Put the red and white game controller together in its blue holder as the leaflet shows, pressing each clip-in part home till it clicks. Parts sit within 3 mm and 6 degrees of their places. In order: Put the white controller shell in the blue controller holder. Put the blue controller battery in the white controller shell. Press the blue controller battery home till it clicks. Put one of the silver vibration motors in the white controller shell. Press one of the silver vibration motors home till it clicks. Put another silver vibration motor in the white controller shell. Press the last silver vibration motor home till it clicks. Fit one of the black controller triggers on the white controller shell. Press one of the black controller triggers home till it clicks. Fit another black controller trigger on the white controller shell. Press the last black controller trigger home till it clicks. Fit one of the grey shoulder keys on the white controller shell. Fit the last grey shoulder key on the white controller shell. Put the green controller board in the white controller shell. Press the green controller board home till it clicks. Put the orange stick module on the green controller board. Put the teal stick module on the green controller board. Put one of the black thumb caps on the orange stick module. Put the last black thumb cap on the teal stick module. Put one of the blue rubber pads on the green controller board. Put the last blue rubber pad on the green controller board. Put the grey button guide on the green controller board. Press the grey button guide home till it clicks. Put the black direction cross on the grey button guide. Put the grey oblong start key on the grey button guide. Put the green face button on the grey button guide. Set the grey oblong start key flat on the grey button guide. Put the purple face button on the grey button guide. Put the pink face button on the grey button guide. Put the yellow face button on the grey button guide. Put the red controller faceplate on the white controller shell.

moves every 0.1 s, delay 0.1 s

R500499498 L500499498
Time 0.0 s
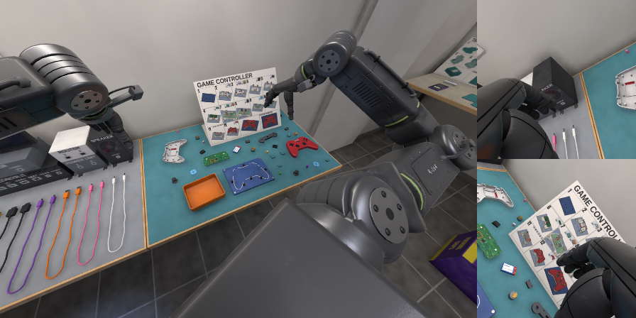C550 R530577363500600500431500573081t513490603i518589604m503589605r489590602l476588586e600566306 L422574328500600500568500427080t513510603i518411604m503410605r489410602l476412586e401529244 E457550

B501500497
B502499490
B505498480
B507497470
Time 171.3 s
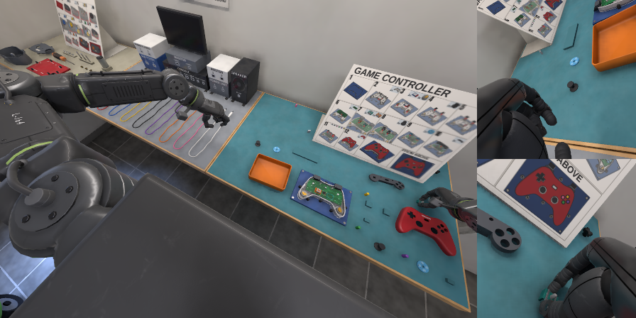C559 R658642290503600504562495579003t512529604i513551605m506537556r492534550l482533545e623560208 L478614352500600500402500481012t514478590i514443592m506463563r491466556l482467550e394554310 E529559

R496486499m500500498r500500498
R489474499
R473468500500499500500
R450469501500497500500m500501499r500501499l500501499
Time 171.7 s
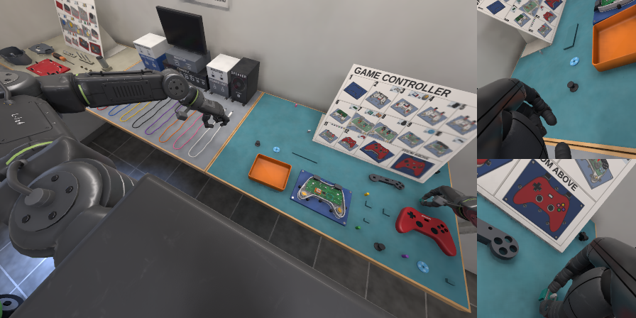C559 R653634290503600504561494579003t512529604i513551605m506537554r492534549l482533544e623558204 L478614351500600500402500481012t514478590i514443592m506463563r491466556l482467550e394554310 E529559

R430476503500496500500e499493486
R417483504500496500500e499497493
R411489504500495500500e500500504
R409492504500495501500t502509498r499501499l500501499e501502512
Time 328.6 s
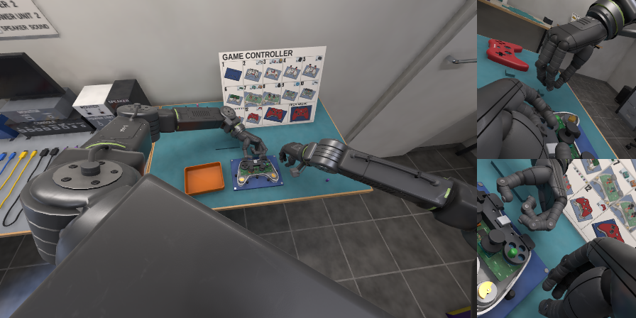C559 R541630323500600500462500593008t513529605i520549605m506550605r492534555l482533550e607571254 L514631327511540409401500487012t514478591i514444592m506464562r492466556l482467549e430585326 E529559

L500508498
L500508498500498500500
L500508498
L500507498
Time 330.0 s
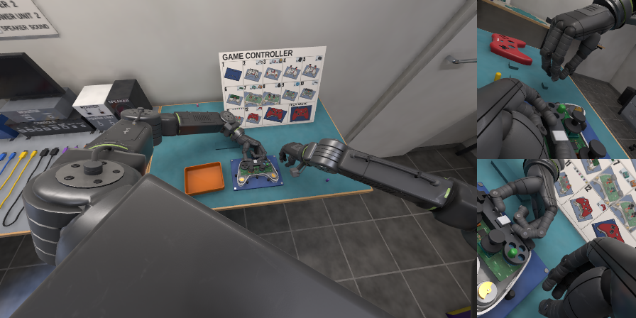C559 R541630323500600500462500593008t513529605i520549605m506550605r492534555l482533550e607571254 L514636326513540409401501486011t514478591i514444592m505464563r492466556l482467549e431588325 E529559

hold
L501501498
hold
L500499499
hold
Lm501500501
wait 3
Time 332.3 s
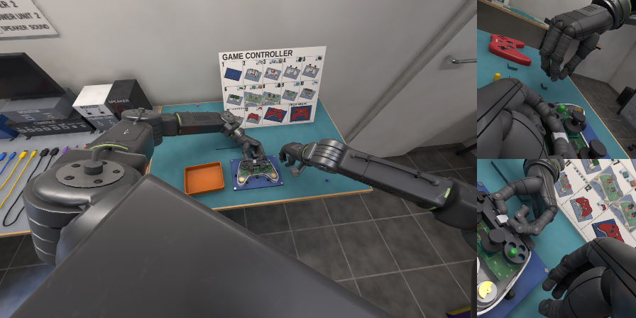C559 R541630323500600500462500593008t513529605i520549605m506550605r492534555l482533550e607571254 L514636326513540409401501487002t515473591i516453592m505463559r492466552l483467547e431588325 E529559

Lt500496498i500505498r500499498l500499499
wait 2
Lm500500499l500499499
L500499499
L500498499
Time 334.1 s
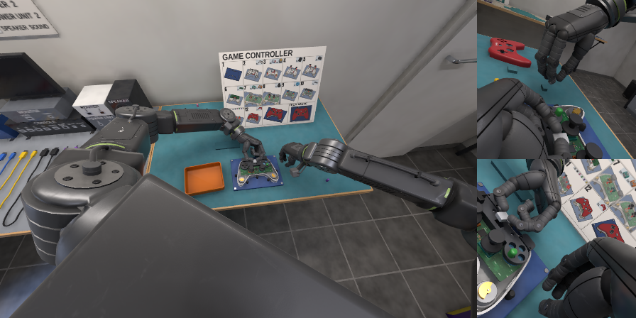C559 R541630323500600500462500593008t513529605i520549605m506550605r492534555l482533550e607571254 L514634326512551415401501486003t515473591i516453593m505463556r492465551l482466546e428585326 E529559

L500496497521499501500
L500496497521500501500
L500496497522500501500
L500496497522500502500
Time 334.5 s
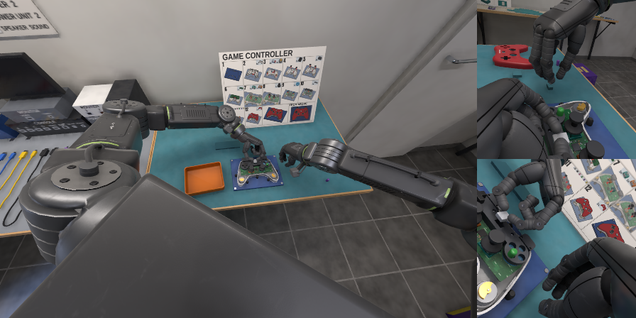C559 R541630323500600500462500593008t513529605i520549605m506550605r492534555l482533550e607571254 L514634326512572431401503486002t515473591i516453593m505463556r492465551l482466546e423580326 E529559

L501496497522500501500
L501497496522500501500e491482502
L501497496522500501500
L501497496522499501500
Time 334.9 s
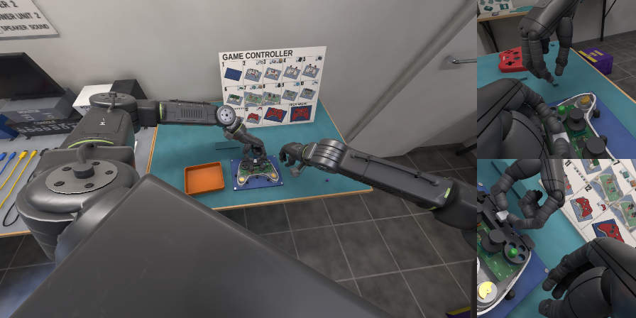C559 R541630323500600500462500593008t513529605i520549605m506550605r492534555l482533550e607571254 L514634326511585449401505487002t515473591i516454593m505463556r492465551l482466546e419575326 E529559

L500497497521499501500
L501497497521500501500
L500498496521500501500
L501498496522500502500
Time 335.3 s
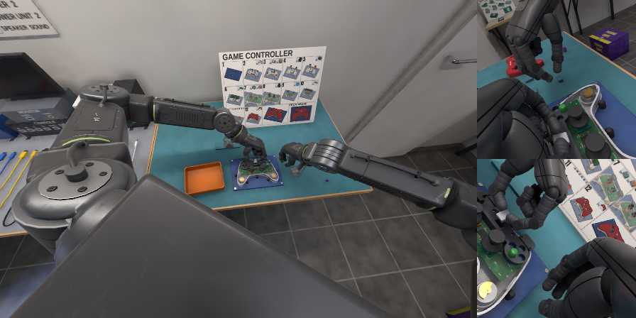C559 R541630323500600500462500593008t513529605i520549605m506550605r492534555l482533550e607571254 L514634326510595471401506488002t515473591i516454593m505463556r492465551l482466546e417570327 E529559

L501499496522500502500
L501499496522500501500
L501499496522500501500
L501499496522500501500
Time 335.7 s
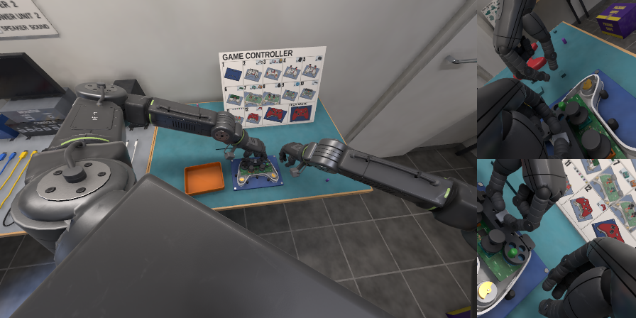C559 R541630323500600500462500593008t513529605i520549605m506550605r492534555l482533550e607571254 L514634326508600495401507489002t515473591i516454593m505463556r492465551l482466546e416571326 E529559

L501499497523499501500
L501500497522499501500
L501500497522499501500
L501501497521500501500
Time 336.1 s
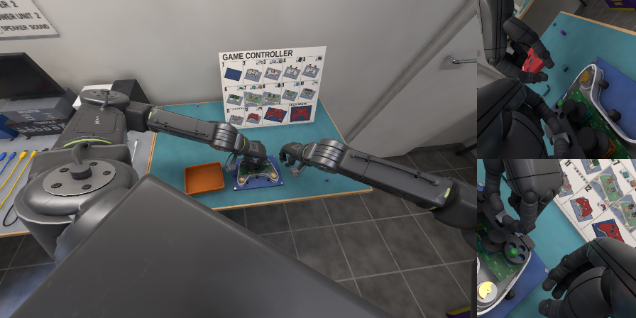C559 R541630323500600500462500593008t513529605i520549605m506550605r492534555l482533550e607571254 L515634326506598520401508491002t514473591i516454593m505463556r492465551l482466546e417575325 E529559

L501500497519500501500
L501500497516500501500
L501500497512500500500
L500500498508500500500
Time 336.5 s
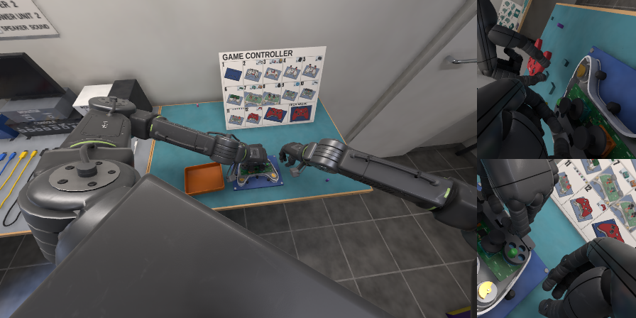C559 R541630323500600500462500593008t513529605i520549605m506550605r492534555l482533550e607571254 L515634326505592538401509492002t515473591i516454592m505463556r492465551l482466546e418579324 E529559

hold
hold
hold
hold
L500500498
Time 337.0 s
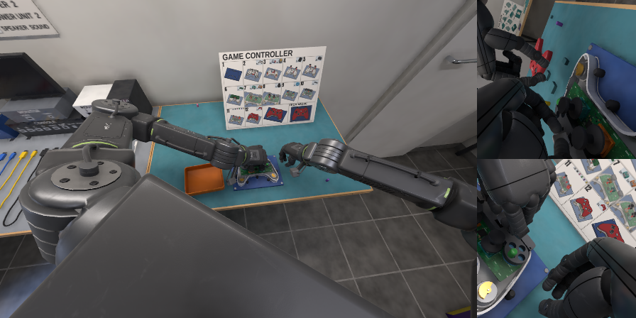C559 R541630323500600500462500593008t513529605i520549605m506550605r492534555l482533550e607571254 L515634326505591542401509492003t514474591i516454592m505463556r492465551l482466546e418580324 E529559

L500502499
L500503499
hold
L500502499
hold
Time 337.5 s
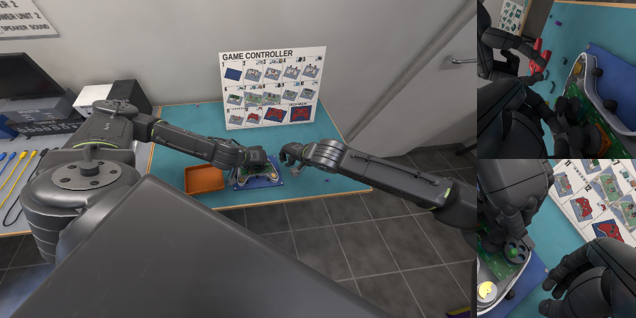C559 R541630323500600500462500593008t513529605i520549605m506550605r492534555l482533550e607571254 L515635326505591541401509492003t514474591i516454592m505463556r492465551l482466546e418580324 E529559

L500502499
Le502498502
L500502499
L500502499
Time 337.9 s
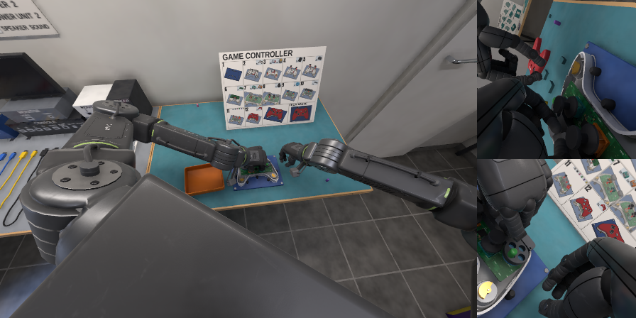C559 R541630323500600500462500593008t513529605i520549605m506550605r492534555l482533550e607571254 L515636326505591541401509492003t514474591i516454592m505463556r492465551l482466546e419580324 E529559

L500503499
L500499499
hold
hold
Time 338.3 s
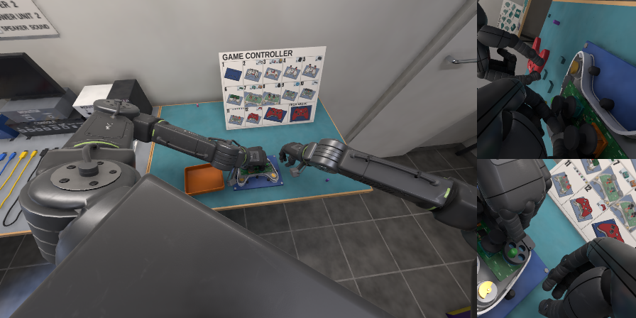C559 R541630323500600500462500593008t513529605i520549605m506550605r492534555l482533550e607571254 L515636326505591541401509493003t514473591i516454593m505463556r492465551l482466546e419580324 E529559

hold
hold
hold
hold
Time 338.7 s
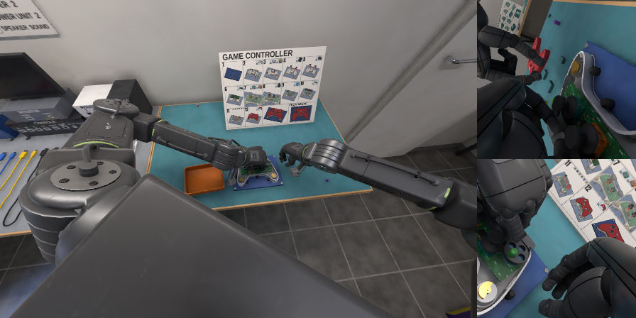C559 R541630323500600500462500593008t513529605i520549605m506550605r492534555l482533550e607571254 L515636326505591541401509493003t514474591i516454593m505463556r492465551l482466546e419580324 E529559

Lt502496498i500503498m500500501
hold
L499500500
hold
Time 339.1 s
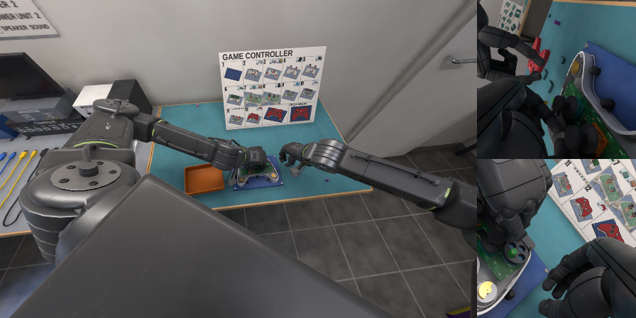C559 R541630323500600500462500593008t513529605i520549605m506550605r492534555l482533550e607571254 L515636326505591541401509493003t515473591i515453593m505463557r492465551l482466546e419580324 E529559

L500501499502500500500
L500501499504500500500
L500501498506500501500
L500501498506499501500
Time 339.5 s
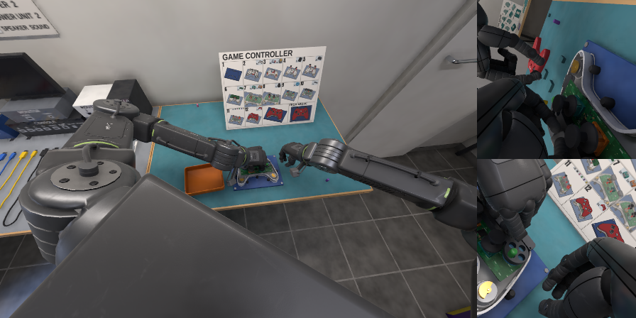C559 R541630323500600500462500593008t513529605i520549605m506550605r492534555l482533550e607571255 L515636326505590544401509493002t515473590i515453593m505463557r492465551l482466546e419580324 E529559

L500502498
L500502498502500500500
hold
Li501505497m500500499r500500499
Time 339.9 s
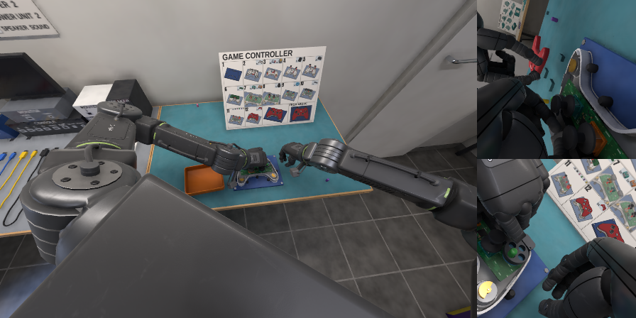C559 R541630323500600500462500593008t513529605i520549605m506550605r492534555l482533550e607571255 L515636326504588548401508493002t514473590i515453593m505463557r492465551l482466546e420582324 E529559

Ll500500499
hold
Lm500500499
hold
L500500499
L500499499500500500500
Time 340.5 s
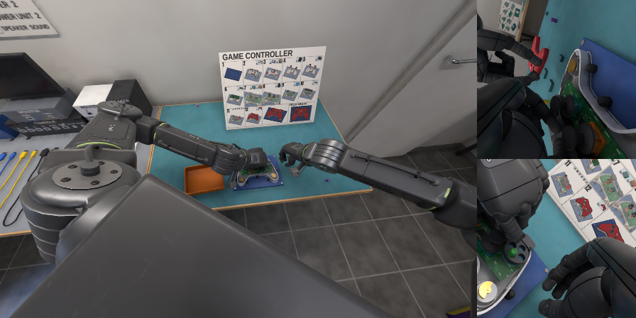C559 R541630323500600500462500593008t513529605i520549605m506550605r492534555l482533550e607571254 L515636326504588548401508493002t514473590i515453593m506463556r492465550l482466545e420582324 E529559

L500496499
L500494499
L500491499t501497499i501504498
L500489499
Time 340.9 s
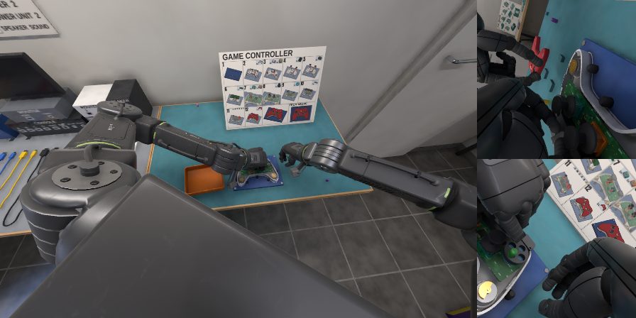C559 R541630323500600500462500593008t513529605i520549605m506550605r492534555l482533550e607571254 L515635326504588547401508493003t516474591i515453592m506463556r492465550l482466545e420581324 E529559

L500488498m500500501
L500488498r500500501l501500501
L500491499
hold
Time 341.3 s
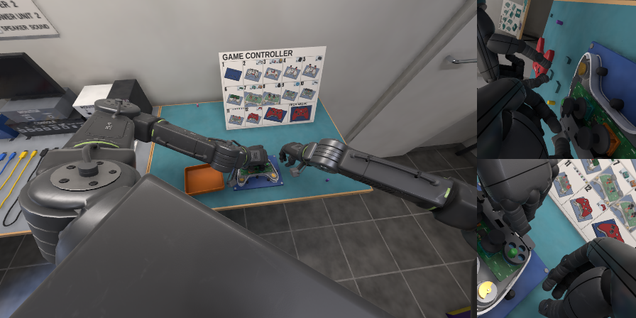C559 R541630323500600500462500593008t513529605i520549605m506550605r492534555l482533550e607571254 L515631326504588547401508493003t515474591i516454592m506463556r492465551l482466546e419579325 E529559

hold
hold
L500498496502500501500
L501498494504500501500
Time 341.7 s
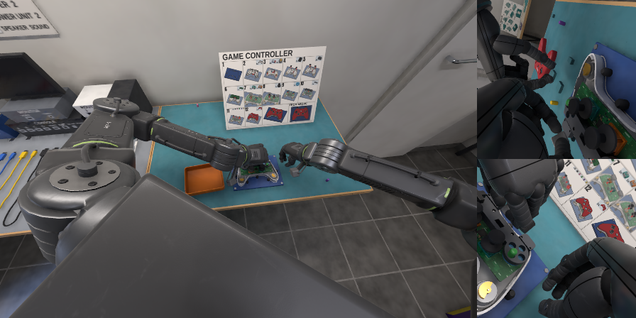C559 R541630323500600500462500593008t513529605i520549605m506550605r492534555l482533550e607571254 L515630326504588548401508493003t515474591i516454592m506463557r492465551l482466546e419579325 E529559

L502499488508500503500
L503501483512500504500
L504503479516501505500
L506503475519501505500
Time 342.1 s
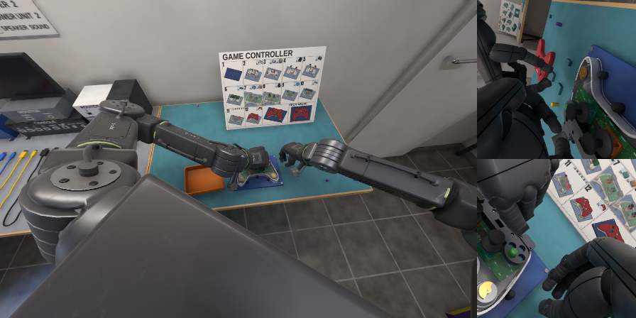C559 R541630323500600500462500593008t513529605i520549605m506550605r492534555l482533550e607571254 L515630323501583556400505494003t515474591i516454592m506463557r492465551l482466546e424584325 E529559

L507502474518502504500e515554473
L505503478517501504500e501571447
L501504482515500504500e492574431
L498505483517499505500e494562430
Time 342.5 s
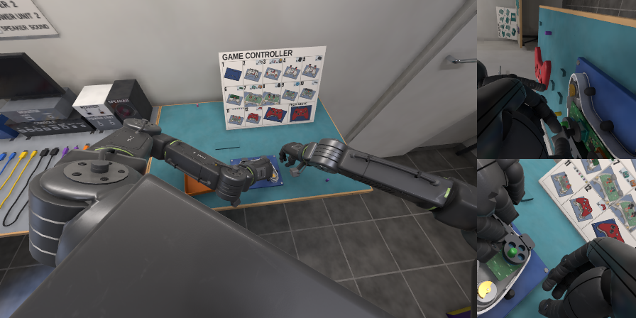C559 R541630323500600500462500593008t513529605i520549605m506550605r492534555l482533550e607571254 L518631315499571571400502497003t515474591i516454592m506463557r492465551l482466546e426603312 E529559

L499506480519499506500e500549436
L500510480519499505500t500496498e502536445
L502515481517500504500t500495498e501526453
L501519485513500503500r500500499l500500499e498518461
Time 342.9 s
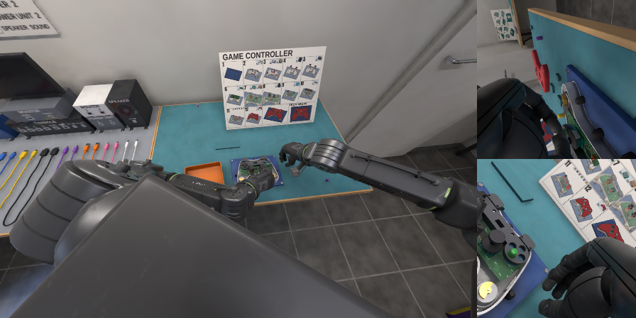C559 R541630323500600500462500593008t513529605i520549605m506550605r492534555l482533550e607571255 L518633310495556583400497496002t515474591i516454592m506463557r492465551l482466546e427617294 E529559

L501520490e496512468
L500518495504500501500t500496499e495507475
L500513498e496505482
L499508499r500500501l500500501e497503489
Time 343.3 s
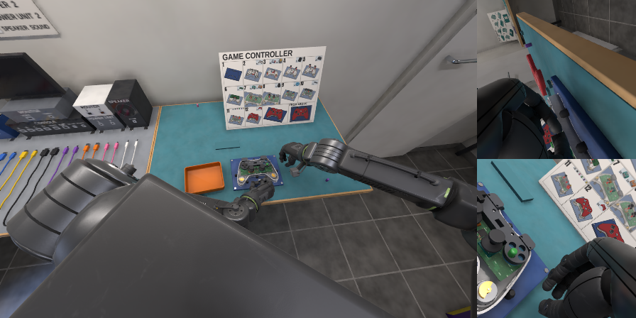C559 R541630323500600500462500593008t513529605i520549605m506550605r492534555l482533550e607571255 L518639308493548588400495495002t515473591i516454592m506463557r492465550l482466545e425620285 E529559

hold
hold
hold
hold
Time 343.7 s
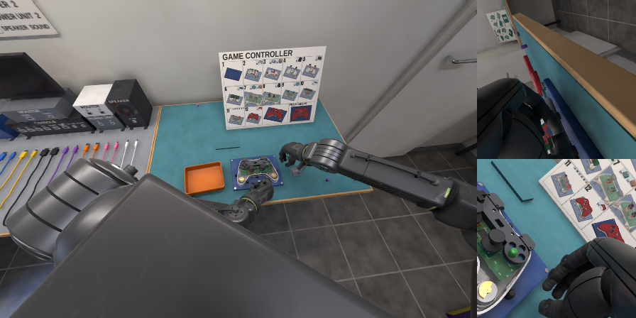C559 R541630323500600500462500593008t513529605i520549605m506550605r492534555l482533550e607571255 L518640307493548588400495495002t515473591i516454592m506463557r492465551l482466546e425621283 E529559

L500501499
L500502499e499501494
L500503499e499502490
L500502499e498502488
L500502499e498502489
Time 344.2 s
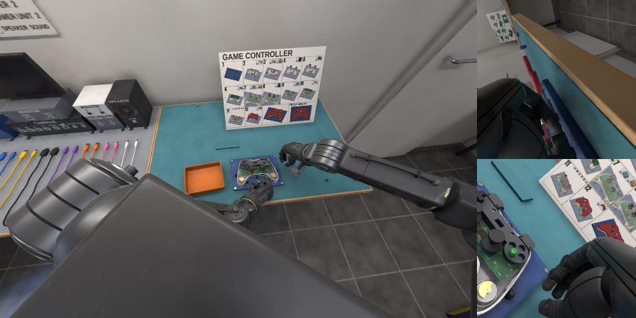C559 R541630323500600500462500593008t513529605i520549605m506550605r492534555l482533550e607571255 L518641307493548588400495495002t515474591i516454592m506463557r492465551l482466546e424621281 E529559

Le499502489
L499501499e499502489
L499501499e499502489
Le499502492
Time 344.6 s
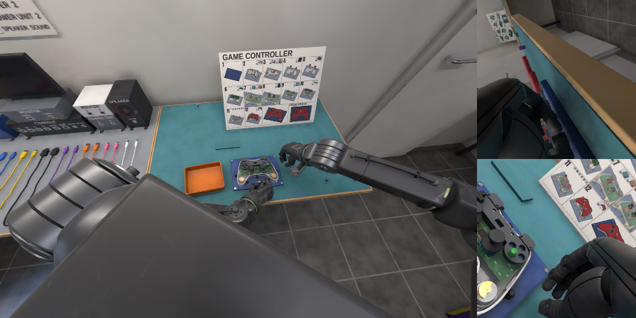C559 R541630323500600500462500593008t513529605i520549605m506550605r492534555l482533550e607571255 L518642307493548588400495495003t515474591i516454592m506463557r492465551l482466546e424622277 E529559

hold
hold
hold
Lt500497499i500502499
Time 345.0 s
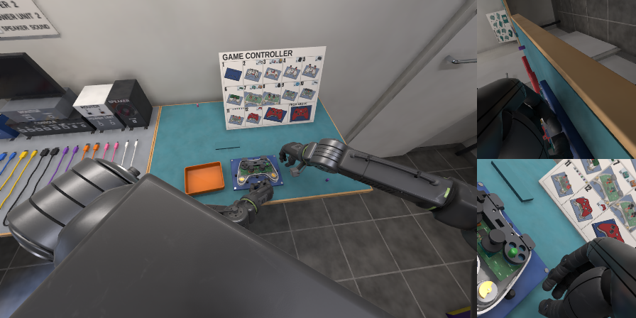C559 R541630323500600500462500593008t513529605i520549605m506550605r492534555l482533550e607571255 L518642307493548588400495495003t515474591i516454592m506463557r492465551l482466546e424622276 E529559

Lt500499500i500501500
Lt500501500i500499500
Lt500502500i500498500
Lt500503500i500497500
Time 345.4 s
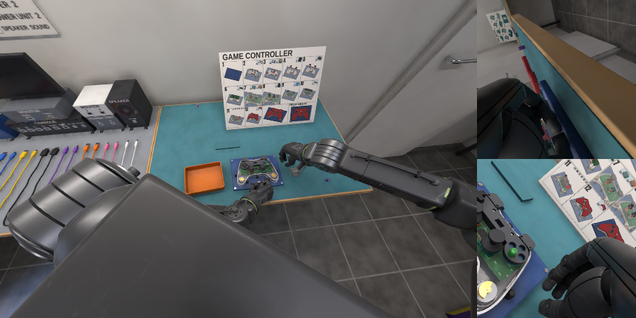C559 R541630323500600500462500593008t513529605i520549605m506550605r492534555l482533550e607571255 L518642307493548588400495495004t515474591i516453592m506463557r492465551l482466546e424622276 E529559

Lt500504500i500497500
Lt500506500i499492499m500500502r500500501l500500501
Lt500502499m500500504r500500502l500501502
Lt500499499m500500504l500501502
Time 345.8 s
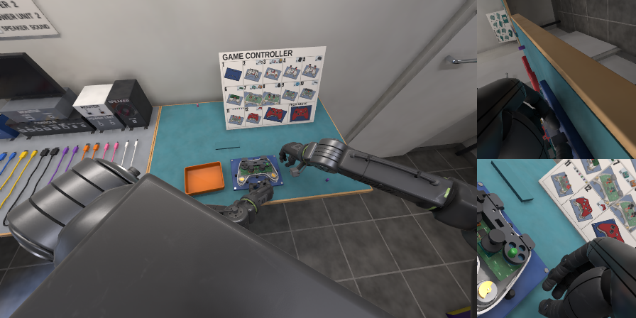C559 R541630323500600500462500593008t513529605i520549605m506550605r492534555l482533550e607571255 L518642307493548588400495495012t515479591i515446592m506463558r492465552l482466547e424622276 E529559

Lm500500503r500500502l500501502
Lm500500502
Lr499500502l500500501
Ll500500501
hold
L500498499r500501501
L500495499
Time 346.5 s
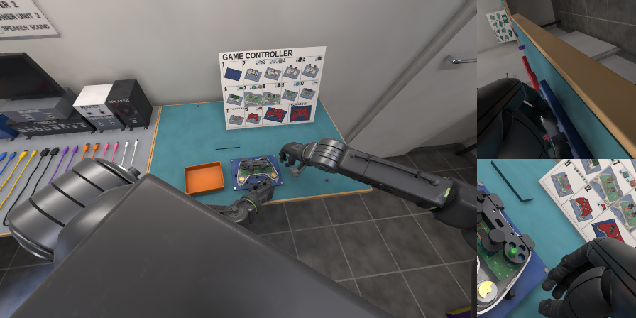C559 R541630323500600500462500593008t513529605i520549605m506550605r492534555l482533550e607571255 L518642307493548588400495495011t515477590i515444591m506463562r491465555l482467550e424622276 E529559

L500490499
L499483499499500500500
L499479500496500500500e503502494
L499480500490499499500e505504488
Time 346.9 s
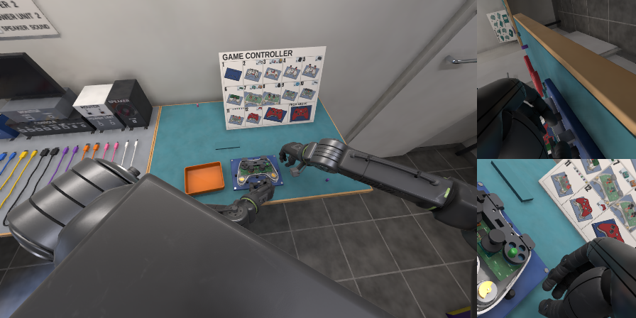C559 R541630323500600500462500593008t513529605i520549605m506550605r492534555l482533550e607571255 L518638307493548587400495495011t515477590i515444591m506463562r491466556l482467550e424622276 E529559

L499484500482498498500e508505487
L499488500474497496500e510505496
L499491501469497495500
L499492501466497495500
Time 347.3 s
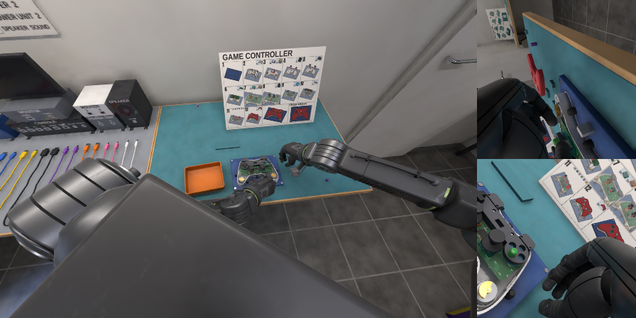C559 R541630323500600500462500593008t513529605i520549605m506550605r492534555l482533550e607571255 L517634308493570571400497494011t515477590i515444591m506463562r491466556l482467550e427624274 E529559

L500492501465498494500e504492541
L499493501464498493500e495479561
L498494502465498494500e488472565
L496495503466497494500e484469555
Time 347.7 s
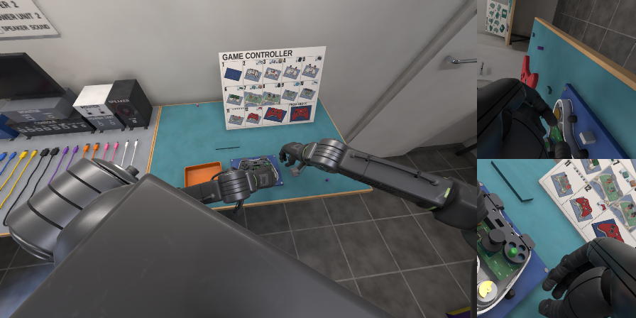C559 R541630323500600500462500593008t513529605i520549605m506550605r492534555l482533550e607571255 L518633307497590543400501492011t515477590i515444591m506463562r491466556l482467550e426619289 E529559

L496496502469497495500e483470543
L497496502474497495500e484472534
L498497501479498496500e486476526
L499499501485498496500e489481519
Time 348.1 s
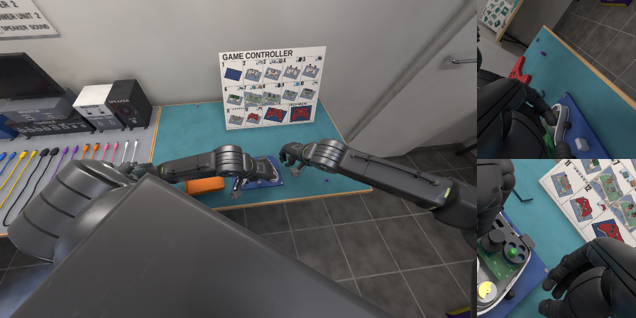C559 R541630323500600500462500593008t513529605i520549605m506550605r492534555l482533550e607571254 L517632306502599512401503489011t515477590i515444591m506463562r491466556l482467550e422611301 E529559

L499500501490499497500
hold
hold
hold
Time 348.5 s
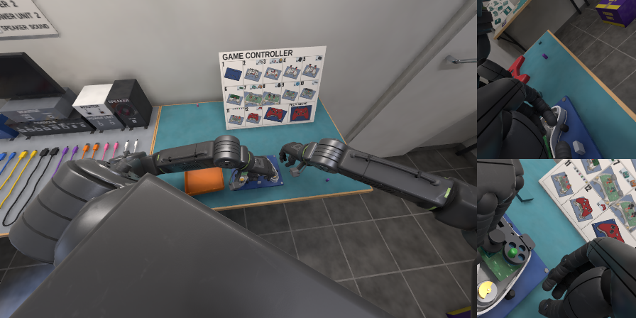C559 R541630323500600500462500593008t513529605i520549605m506550605r492534555l482533550e607570254 L517632307505600500401505487011t515477590i515444591m506463562r491466556l482467550e419607303 E529559

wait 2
Lt500501502i499498503
Lt500509510i498489511
Lt500521514i498477513
Lt499526511i499473509
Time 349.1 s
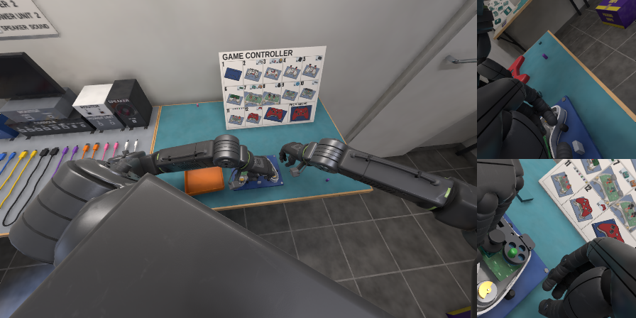C559 R541630323500600500462500593008t513529605i520549605m506550605r492534555l482533550e607570254 L517632307505600500401505487019t515482597i513437600m506463562r491466556l482467550e419607303 E529559

Lt498524503i500479501
hold
Lt499507498
hold
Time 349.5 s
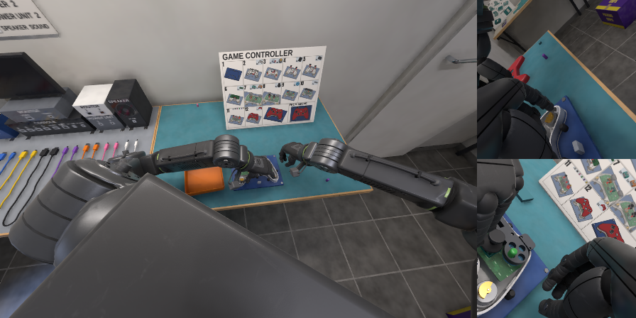C559 R541630323500600500462500593008t513529605i520549605m506550605r492534555l482533550e607570255 L517632307505600500401505487059t513509604i512411604m506463562r491466556l482467550e419607303 E529559

hold
hold
Lt499491502i500509502
Lt500486502i500514502
Lt500484501i500516501
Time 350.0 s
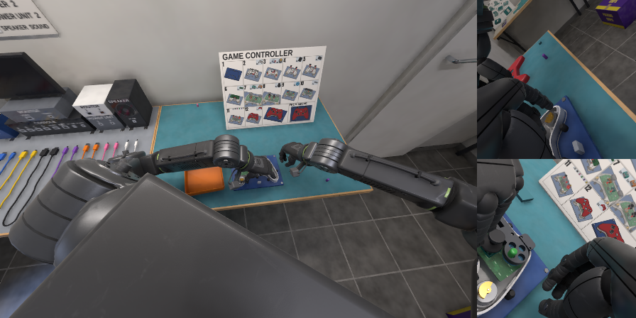C559 R541630323500600500462500593008t513529605i520549605m506550605r492534555l482533550e607570255 L517632307505600500401505487054t512506604i512416605m506463562r491466556l482467550e419607303 E529559

Lt500488500i500512500
Lt500490500i500511500
Lt500488500i500512500
Lt500488500i500512500
